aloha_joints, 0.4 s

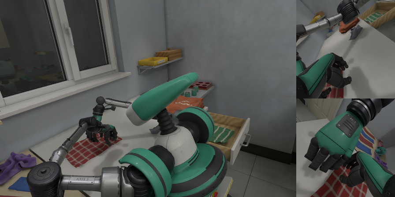R joints 108 13 -65 63 100 -90 -51, 607 31 879, 5 -10 -99, -21 97 -10, 28, tips 15 25 124, 21 68 125, 4 69 125, -13 69 122, -27 70 109. L joints 124 48 -91 111 113 -54 -18, 508 15 879, 3 -10 -99, -21 97 -10, 29, tips 15 -25 125, 21 -69 125, 4 -69 126, -13 -69 121, -27 -71 110. Torso joints 87. Base. Camera -235 545 1442, 60 -72 -35, -78 -61 -9
[2.165, 0.830, -1.584, 1.931, 1.975, -0.940, -0.309, 0.30, 0.015, -0.025, 0.125, 0.021, -0.069, 0.125, 0.004, -0.069, 0.126, -0.013, -0.069, 0.121, -0.027, -0.071, 0.110, 1.887, 0.219, -1.131, 1.104, 1.742, -1.573, -0.889, 0.30, 0.015, 0.025, 0.124, 0.021, 0.068, 0.125, 0.004, 0.069, 0.125, -0.013, 0.069, 0.122, -0.027, 0.070, 0.109, 0.087, 0.000, 0.000, 0.000]

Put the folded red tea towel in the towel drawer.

[2.166, 0.832, -1.584, 1.935, 1.974, -0.940, -0.308, 0.30, 0.015, -0.025, 0.124, 0.021, -0.069, 0.125, 0.004, -0.068, 0.125, -0.013, -0.069, 0.121, -0.027, -0.071, 0.110, 1.887, 0.220, -1.131, 1.109, 1.742, -1.572, -0.886, 0.29, 0.015, 0.025, 0.124, 0.021, 0.068, 0.125, 0.004, 0.069, 0.125, -0.013, 0.069, 0.122, -0.027, 0.070, 0.109, 0.087, 0.021, 0.014, 0.004]
